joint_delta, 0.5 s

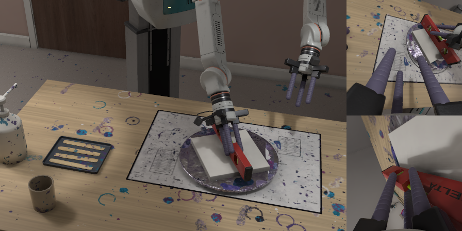R joints 119 -20 -18 85 -4 10 -87, 847 -262 76, 73 -20 -65, -67 -33 -66, 34. L joints 96 31 74 75 105 35 0, 824 19 159, 46 -61 -64, -50 -78 38, 58. Torso joints 704. Camera 1768 -1075 1063, -69 44 -58, 53 85 2

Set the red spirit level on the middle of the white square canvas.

R499506502498497497499483 L500499500499500500499500
